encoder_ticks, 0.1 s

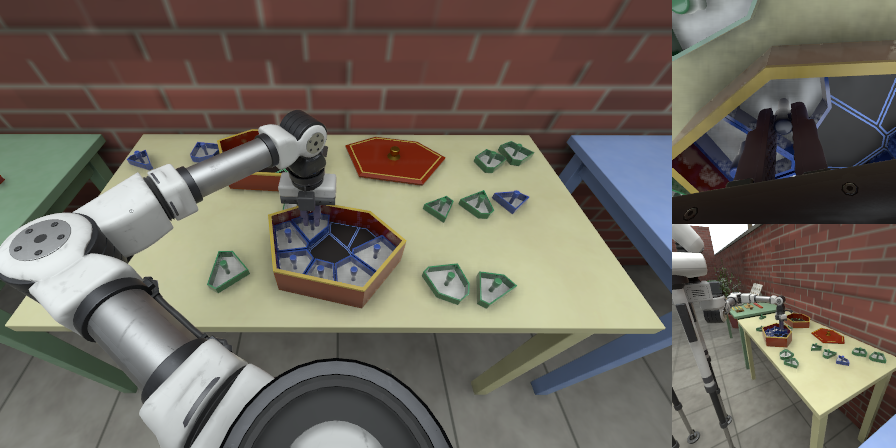R joints -63 93 90 112 87 89 -46, 699 56 62, 0 0 -100, -5 -100 0, 14. Torso joints 616. Base. Head 0 50. Camera 247 0 583, 65 0 -76, 0 -100 0
1333,3103,3077,3317,3042,3055,1530,14,616,0,0,2048,2049,2615

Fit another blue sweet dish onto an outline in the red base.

1333,3102,3079,3318,3044,3053,1528,0,616,0,0,2048,2048,2615
